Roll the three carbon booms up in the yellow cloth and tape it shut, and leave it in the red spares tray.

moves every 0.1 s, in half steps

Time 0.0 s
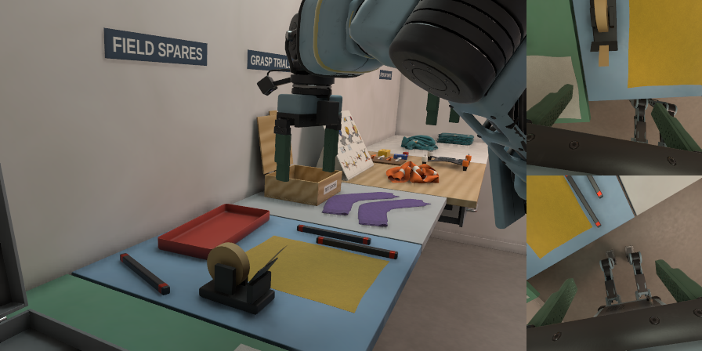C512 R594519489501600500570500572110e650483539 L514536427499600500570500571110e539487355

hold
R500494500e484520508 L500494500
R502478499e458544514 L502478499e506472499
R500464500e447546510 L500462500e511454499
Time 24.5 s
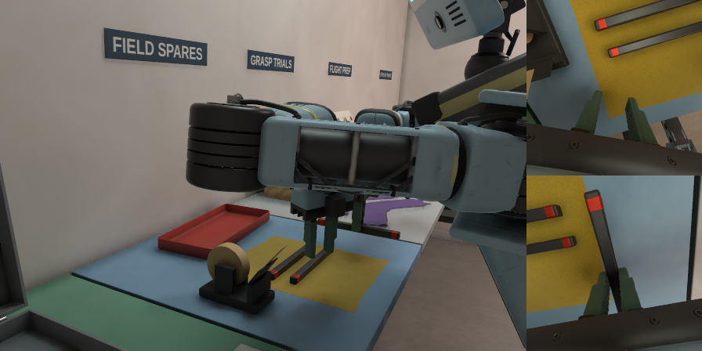C512 R555585501501600500544500590015e600523563 L523577442500600507583496556034e486517372

L498494456493464499500e503484465
L498494456496464500500
L498494456496466500500
L498494456495466498500
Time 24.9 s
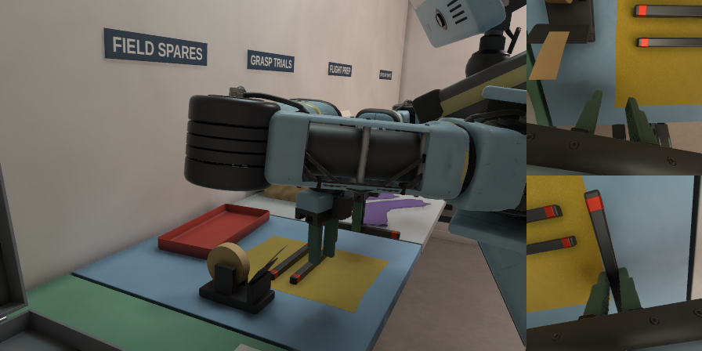C512 R555585501501600500544500590015e600523563 L523576433499600503565498576034e487515364

L498494456495464498500
L499496467496472500500
L499498485497486499500
hold
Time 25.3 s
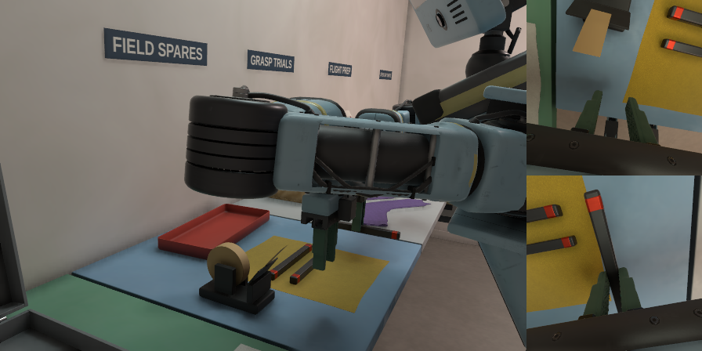C512 R555585501501600500544500590015e600523563 L522575426500600500549500587034e488515358

hold
hold
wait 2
R501498497
hold
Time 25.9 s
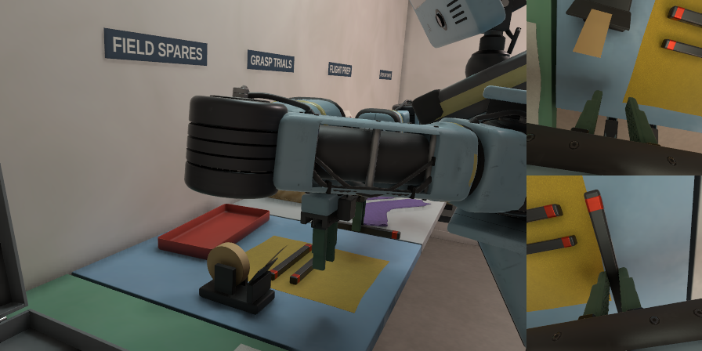C512 R555585500501600500544500590015e600523563 L522575426500600500549500587034e488515358

hold
hold
R485498478500510500500
R471496459500520500500
R468496458500528500500
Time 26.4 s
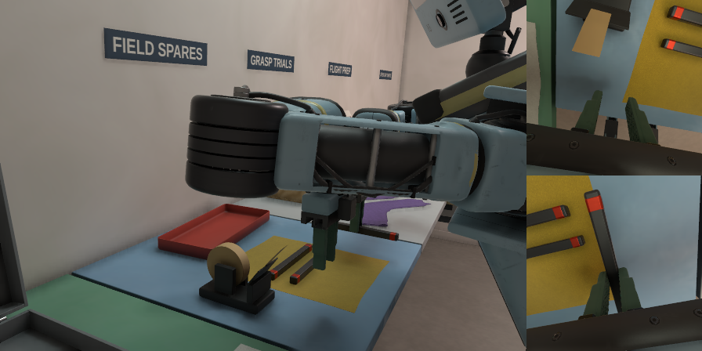C512 R552584496501600500550499586015e594523560 L523575426500600500549500587034e488515358

R475496468498536501500
R480498474499538503500
R482498473501538502500
R482498473500538500500e468496480
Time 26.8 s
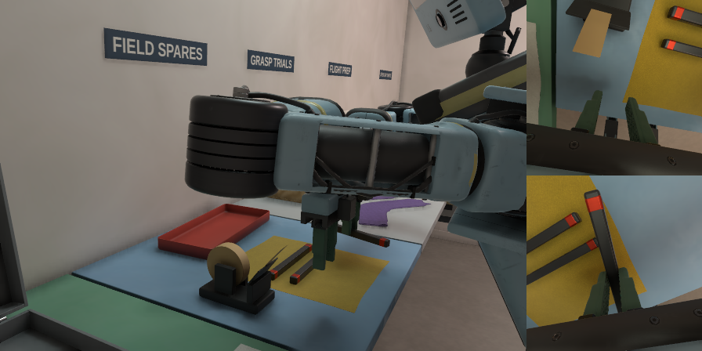C512 R548584490500600500572500570015e587524556 L523575426500600500549500587034e488515358

R480498474500540500500e471496483
R480496474498540501500e473498482
R480496474498538501500
R482498473500538500500
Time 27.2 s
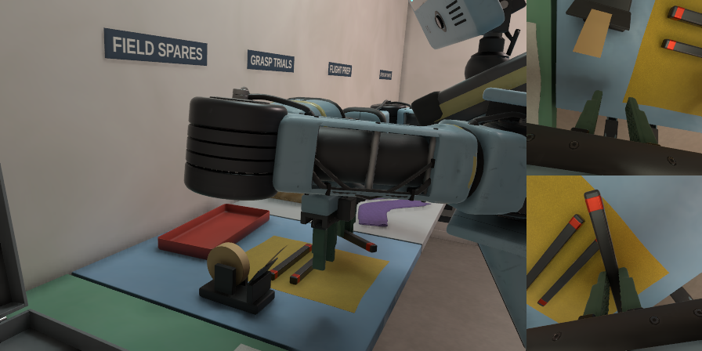C512 R544583484501600500589500546015e581524552 L522575426500600500549500587034e488515358

R482498473500538500500
R480498474500538500500
R480496474500538500500
R480498474500538500500
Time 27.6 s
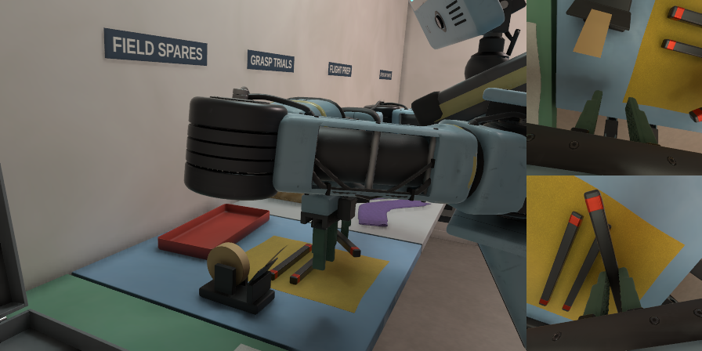C512 R540583478501600500598499518015e575524547 L522575426500600500549500587034e488515358

R480500474501540502500
R482502473501540502500
R483506475500538500500
R484512477498538501500
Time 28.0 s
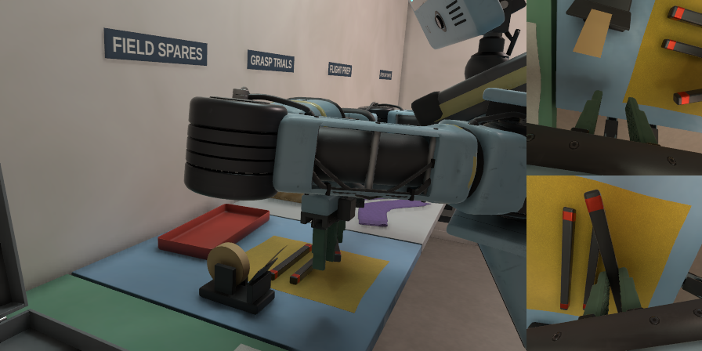C512 R536583472501600500599499489015e570525542 L522575426500600500549500587034e488515358

R486518480498538501500e484506481
R488524486500538500500
R490528489500536500500
R496536493500532500500
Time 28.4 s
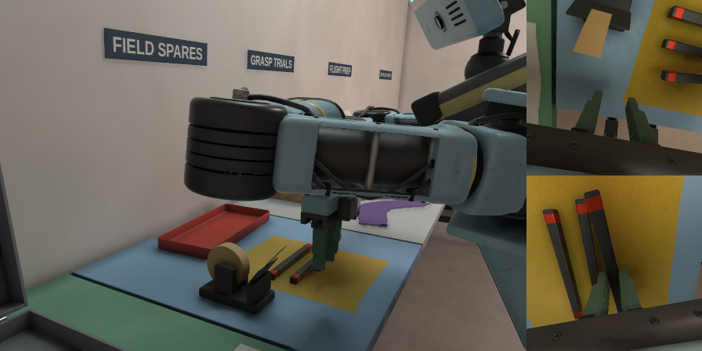C512 R533588469501600500592499462015e567528539 L522575426500600500549500587034e488515358

R498538496500524500500
R500536500501512502500
R500532500500504500510
R500520500500500500509
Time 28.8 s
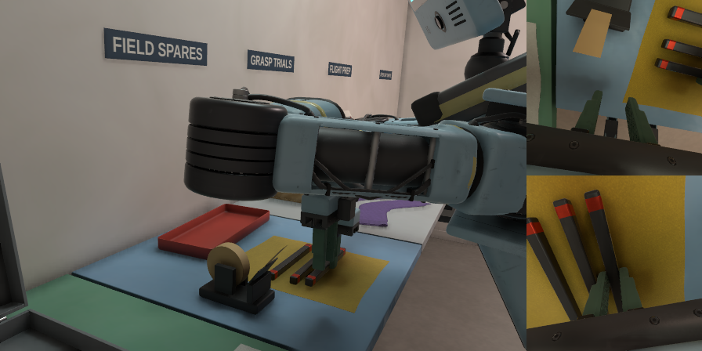C512 R533596469501600500587499451023e567533538 L522575426500600500549500587034e488515358

R500506500500500500500
hold
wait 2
R500496500
R500480500
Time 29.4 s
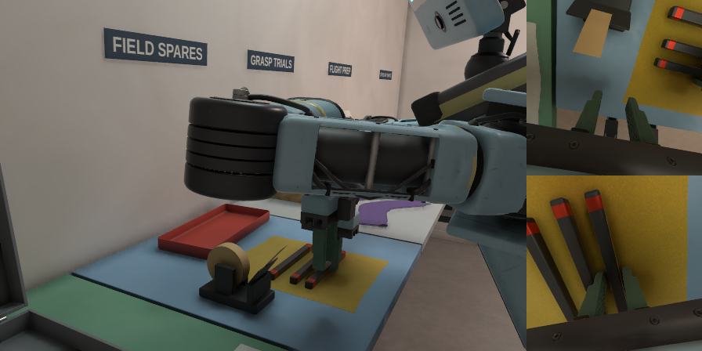C512 R533596469501600500587499451024e567533538 L522575426500600500549500587034e488515358

R496464502500500500540
R483472511500500500540
R469490519500500500540
R462500523500500500540 L500500500
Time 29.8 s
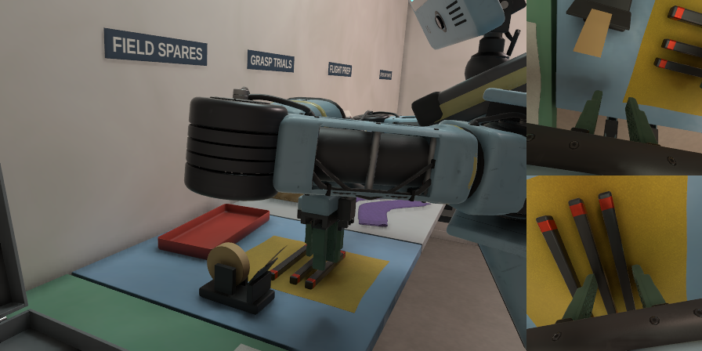C512 R530591471501600500587499451057e567530538 L522575426500600500549500587034e488515358

R463500520500500500540
R477500511500500500537
R491500504
hold
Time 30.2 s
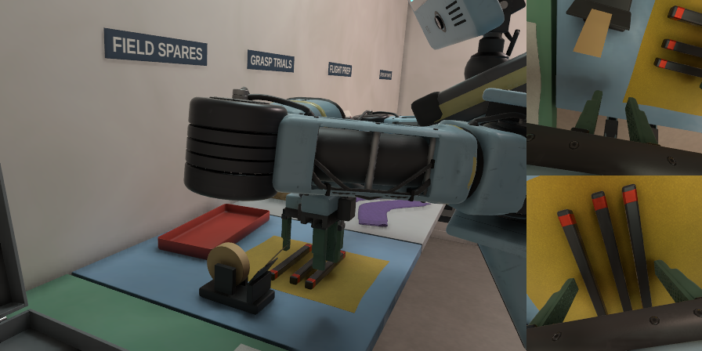C512 R524591473501600500587499451108e567530538 L522575426500600500549500587034e488515358

hold
R500524500
R499542503501500502484
R500532500
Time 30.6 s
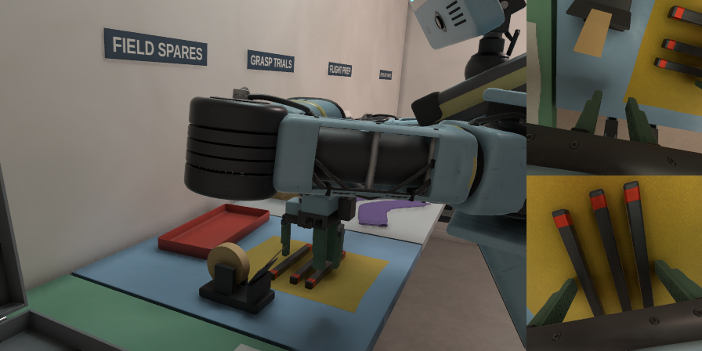C512 R524596473500600500587500451107e567533538 L522575426500600500549500587034e488515358

R498510501
hold
hold
R500500500500500500482
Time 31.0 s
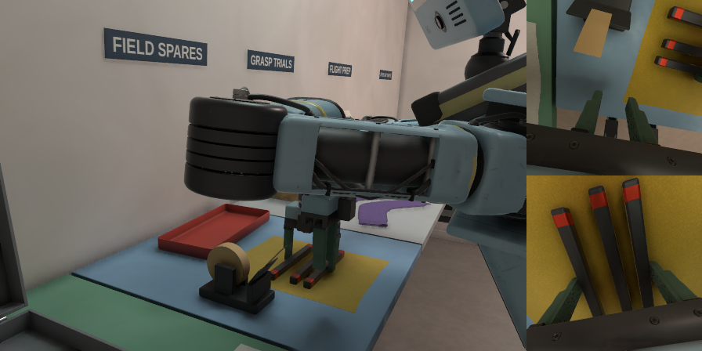C512 R524597474500600500587500451092e567533538 L522575426500600500549500587034e488515358

hold
hold
hold
R500500500500500500484
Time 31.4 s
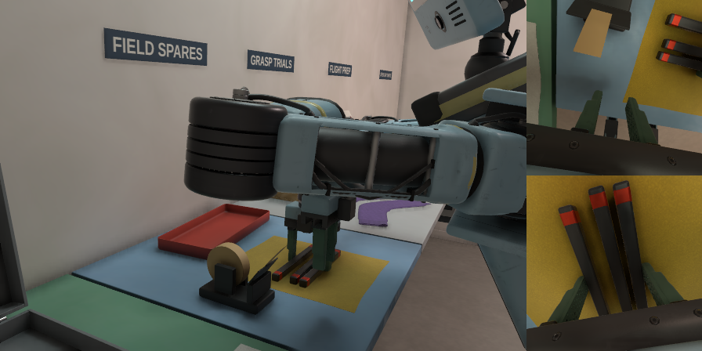C512 R524597474500600500587500451074e567533538 L522575426500600500549500587034e488515358

hold
hold
hold
R500500500500500500488
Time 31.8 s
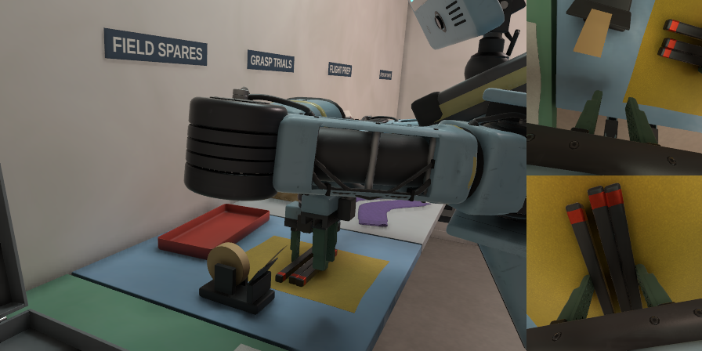C512 R524597474500600500587500451058e567533538 L522575426500600500549500587034e488515358

hold
hold
hold
R500500500500500500508
hold
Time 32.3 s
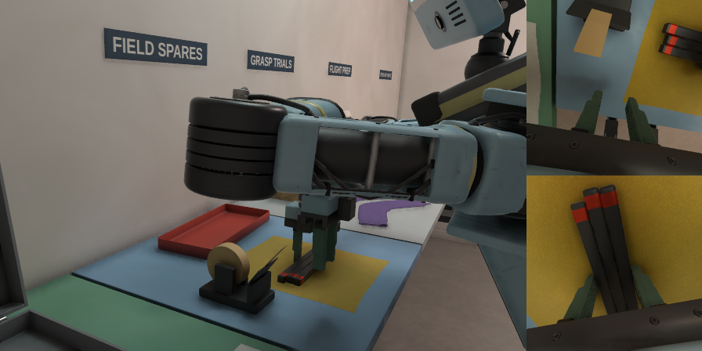C512 R524597474500600500587500451050e567533538 L522575426500600500549500587034e488515358

hold
hold
R503494501
R512464501500498500500
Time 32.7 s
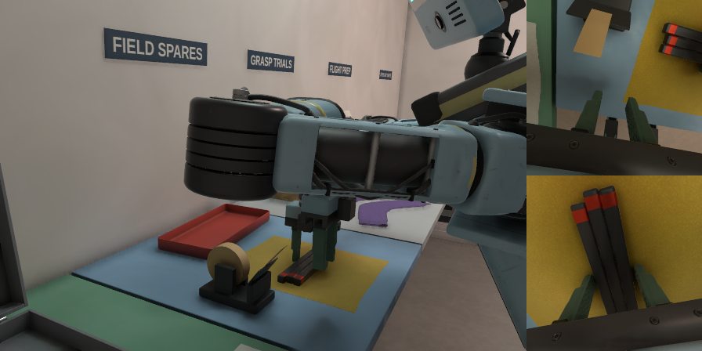C512 R525596474500600500587500451056e567533538 L522575426500600500549500587034e488515358

R521436503500494500500
R527448505500482500500
R532480506500470500500e512478516
R534500506500464500500e514490515
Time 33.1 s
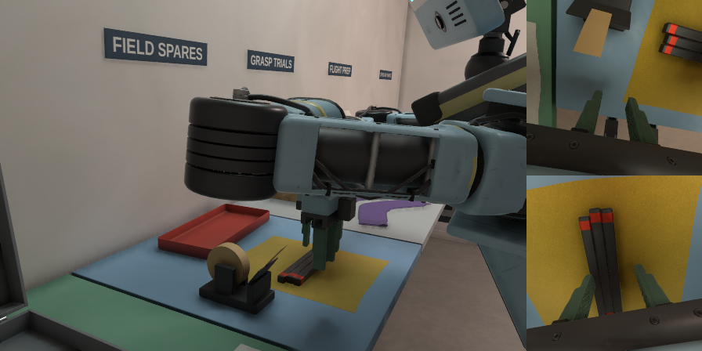C512 R531588475499600500594501466056e569527541 L522575426500600500549500587034e488515358

R534504506500462500500
R534502506499462498500
R534502506501462497500
R533502504502462499500
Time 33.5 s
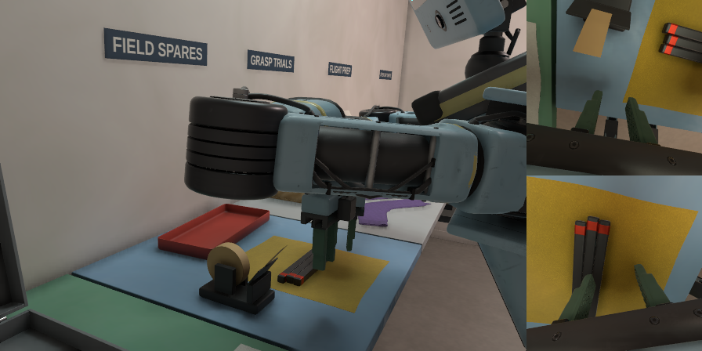C512 R538588476500600500600500494056e573527545 L522575426500600500549500587034e488515358

R533502504500462500478 L505504502
R532502506500464500500 L530526516
R534504506500464500500 L559550529
R535504507500462500500 L571562536e487532596
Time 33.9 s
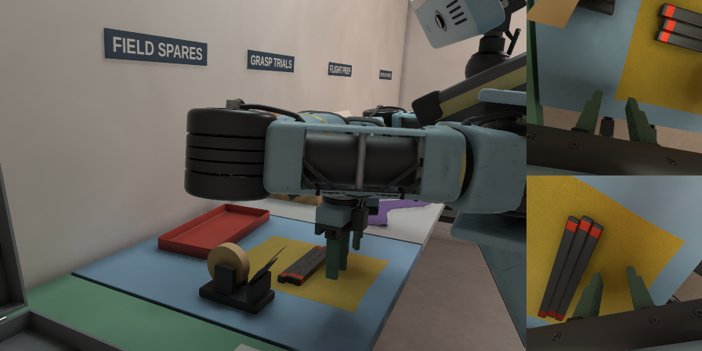C512 R545589477499600500598501521034e576527548 L531582430500600500549500587034e486518366

R534502506500462500500 L569558535
R534500506502462499500 L544536521
R531500505502464499500e512488512 L516512505502500499500
R533502504499464498500
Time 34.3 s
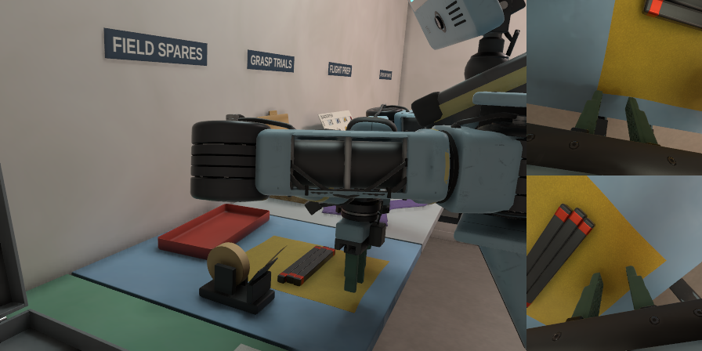C512 R552589479499600500588501548034e579526551 L538589434500600500549500587034e486523379

R533504504499462498500
R534504506500462500500
R534502506500464500500
R534502506502464499500
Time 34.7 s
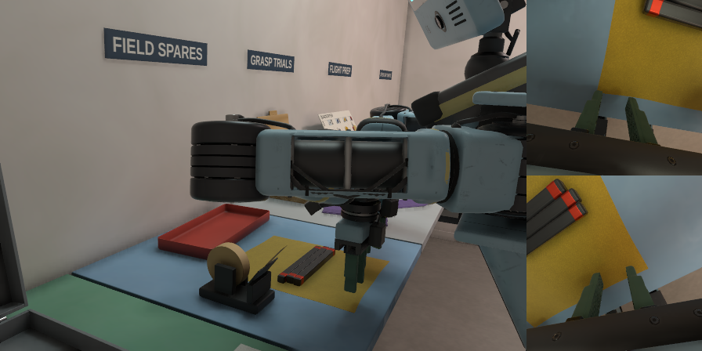C512 R559589480499600500573501568034e582526553 L538589434500600500549500587034e485523379

R534502506502462499500
R534502506500462500500
R531502505500466500500
R520502504500478500500
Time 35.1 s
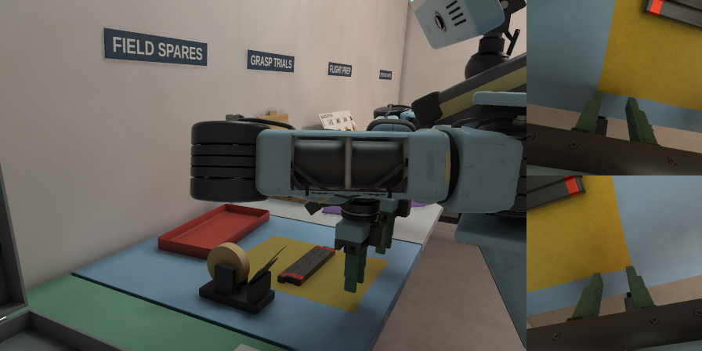C512 R567590481499600500550500586034e585526555 L538589434500600500549500587034e485523379

hold
hold
hold
R502520499 L502522499
R502540499501500497500e496520496 L503540496
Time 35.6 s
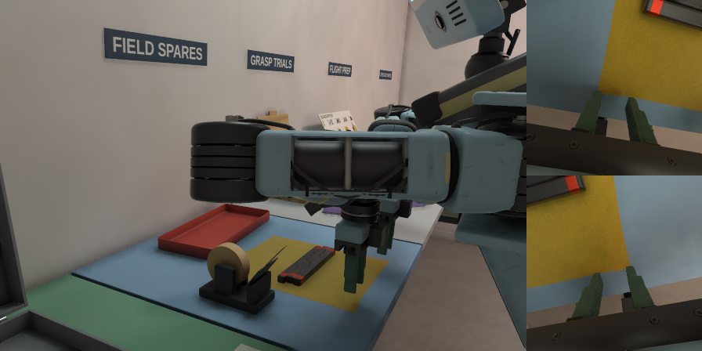C512 R567591481499600500549500587034e586527556 L538590434500600500549500587034e486524379

R502540499 L503542496
R500530500 L502532499
R501526502500502500500 L502526499
R501520502 L500520500
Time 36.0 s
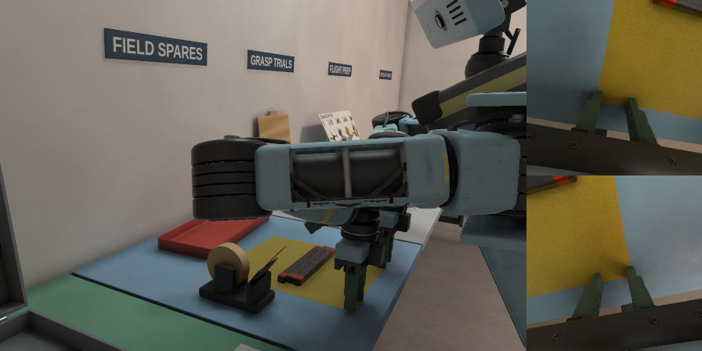C512 R567598481500600500549500587034e586530555 L538598434500600500549500587034e486529379

R501518502 L500514500498500501500
R500518500501500497490 L501514502498500501490
R496518493 L504514507
R492518488501502497490 L508514512499500498490
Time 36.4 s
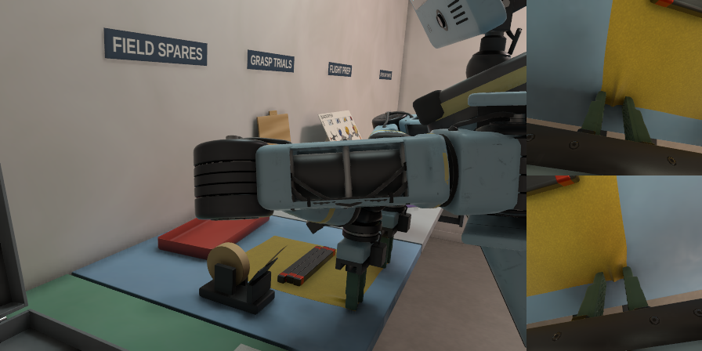C512 R567598480500600500549500587024e585531554 L539598434499600500549501587024e486530381

R491518487499502498490 L509514513499500498490
R492518488499500498490 L506514513499500498491
R494518492502500499493 L505514511499500498493
R495518494502500499495
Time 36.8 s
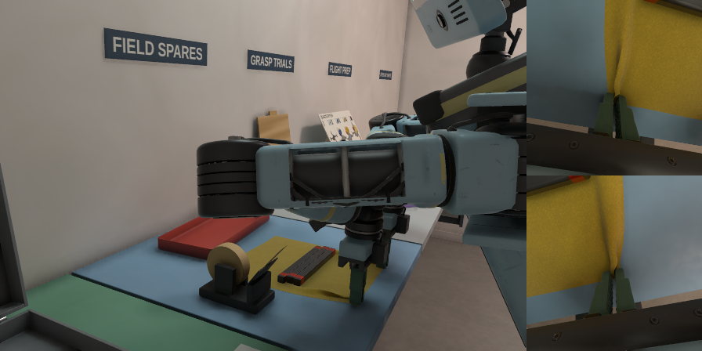C512 R565598478500600500550500587006e582531552 L540598437499600500549501587005e486530384

L502514504
R498512501498500496500 L499508503498500496500
R493484508491500487500 L490478503492500484500
R489452514486500476490 L481448503486500476495
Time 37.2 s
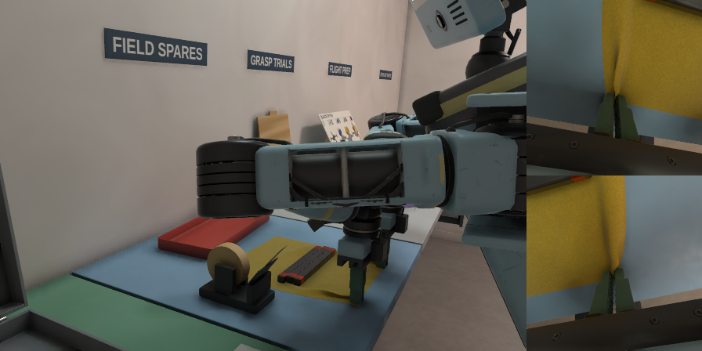C512 R565597478504600498549499587006e583531553 L540596437503600497549501587004e486530383

R491452509488500481500 L486452503491500482500
L496480502496500493500
R502498499499500498500 L500498500
hold
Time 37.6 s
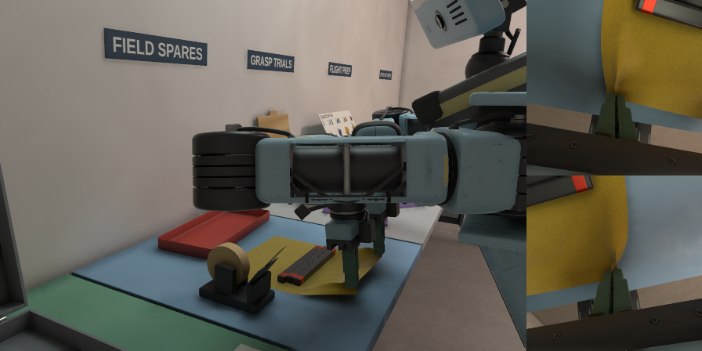C512 R564591479513599493549500587002e584527555 L538590438512599493549500587001e486526381

hold
hold
R493486508495500489500 L490486503492500488500
R486470516487500478500 L479470508487500478500e498482492
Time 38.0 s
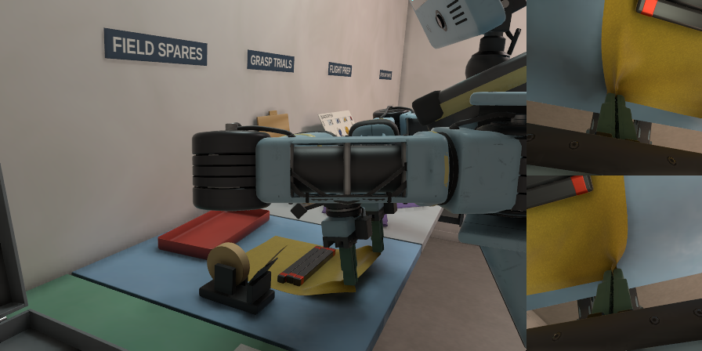C512 R562589480518598491549499587002e585527555 L537588438517598490549500587001e486526380

R476464519483500470500e507488505 L470462512483500470500e498486492
R471466519482500469500 L469464515481500469500
R469472519483500470500 L469474518481500471500
R471482519483500470500 L469484518481500471500
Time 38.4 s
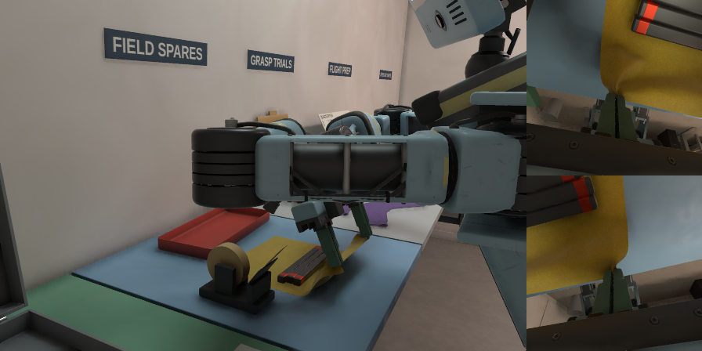C512 R556582484539589478550500587002e585526555 L530581442539590478549500587001e486525380

R468486520482500469500 L465488519483500470500
R464492522481500467500 L461490521482500469500
R461496526482500469500 L460496522481502469500
R461500526483500470500 L459500525481502471500
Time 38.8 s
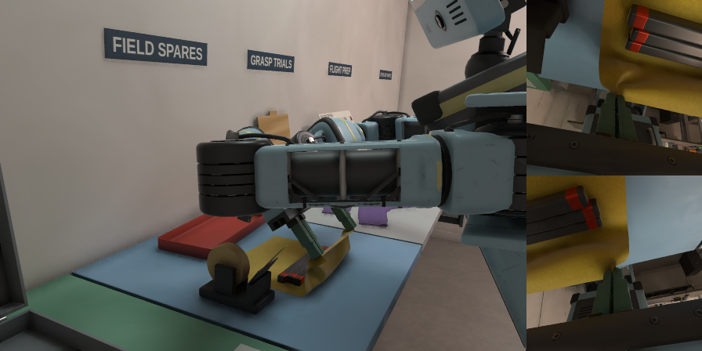C512 R548580489558574466550500587002e580531551 L522579446558574467550500587001e486529387

R463506525486500471500e464518468 L461506524482500473500
R464512522486500471500e459512462 L460512522482500473500
R461520524486500471500e452510452 L459522520482500473500
R461528526484498472518e448512443 L460528522482500473518e526524570
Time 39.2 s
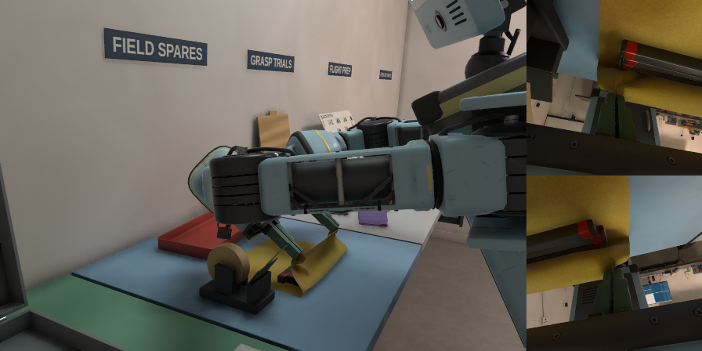C512 R540582493571558459550500587002e572534543 L514581451571558460549500587001e490536398

R474522520490498480500e463510456 L472524516488502481500e523512556
R490510507e483504479
hold
R500502500501500502514 L501502497500500504514
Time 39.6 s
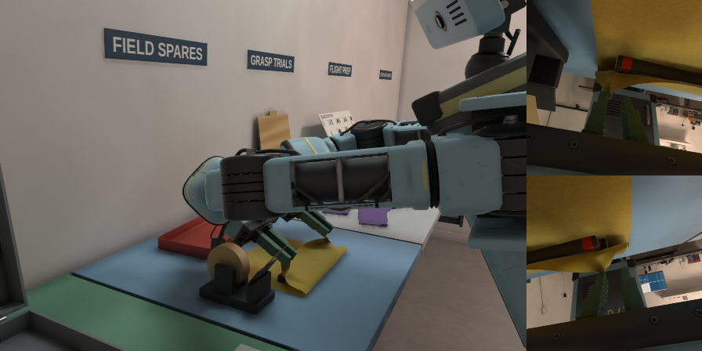C512 R537585495576549457549499587027e567535537 L511584453575550457550500587026e492537406

R483498511507500514500e497468504 L484500508507500514500
R466496521518500531500e498444510 L463496520517500530500
R456496528524500539500e504444513 L452496526524500539500
R453502532524500539500e506458513 L451502527525500541500
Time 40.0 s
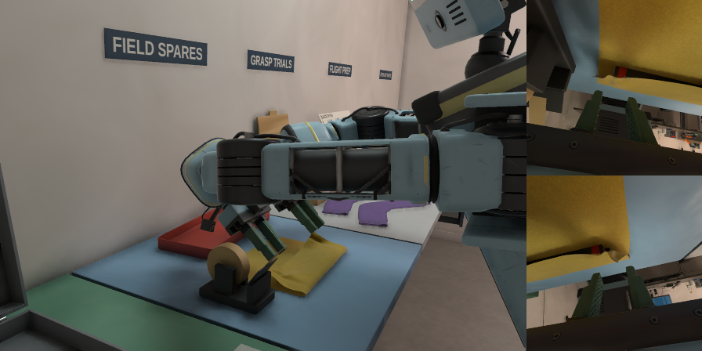C512 R530585500562570465550500587034e567527539 L503583457562570465550500587033e491531404

R452508533524500539500e508462512 L449508527524500539500
R450510534525500541500 L446512527524500539500
R450512534525500541500 L446514527525500541500
R452514535524500539500e514482515 L448514526525498541500
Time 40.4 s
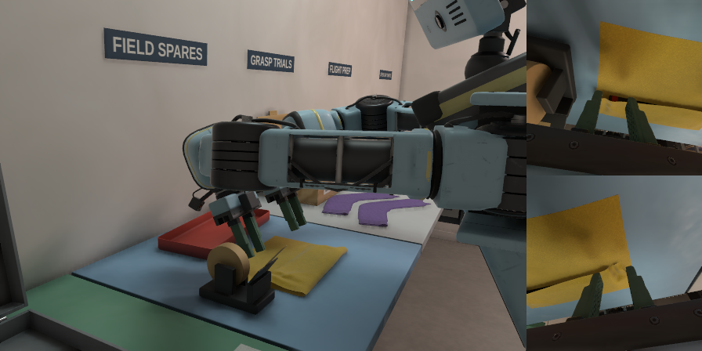C512 R520587506541588477550499587034e569520541 L493586462541588477550500587033e489525401

R452512535524500539500e518488518 L446512527524498539500
R451512535523500542500e518484518 L446512527522500540500
R450510534523498542500 L446510527522500540500
R452506533524500539500 L448508526524500539500
